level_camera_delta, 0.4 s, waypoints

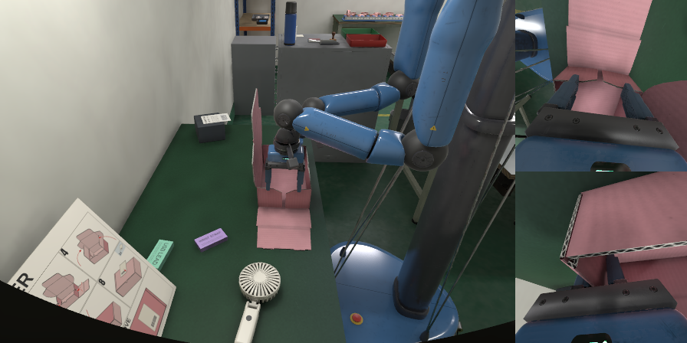R 80 618 1000, -43 89 12, -11 8 -99, 22. L 72 560 752, -1 100 0, -100 -2 8, 78. Base. Camera 648, 0 56 83, 100 1 0

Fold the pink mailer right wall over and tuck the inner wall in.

R503512505501500499499 L500507499500500498500 B500500500
